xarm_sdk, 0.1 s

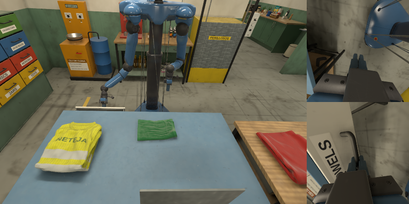R 393 -507 684, 71 1 -71, -71 0 -71, 12. L 265 126 861, 10 0 -99, -99 0 -10, 6. Base. Camera 1436 -103 1690, -76 6 -65, 4 100 5
right.set_servo_cartesian([393.0, -507.0, 684.0, -135.2, 0.6, -89.6])
right.set_gripper_position(106)
left.set_servo_cartesian([265.1, 125.8, 860.6, -174.2, 0.1, -89.9])
left.set_gripper_position(54)
base.move(0.0, 0.0, 0.0)

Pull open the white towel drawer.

right.set_servo_cartesian([365.8, -507.7, 682.8, -135.4, 0.4, -89.6])
right.set_gripper_position(1)
left.set_servo_cartesian([264.2, 125.4, 861.0, -174.2, 0.1, -89.9])
left.set_gripper_position(72)
base.move(0.1, 0.0, 0.0)
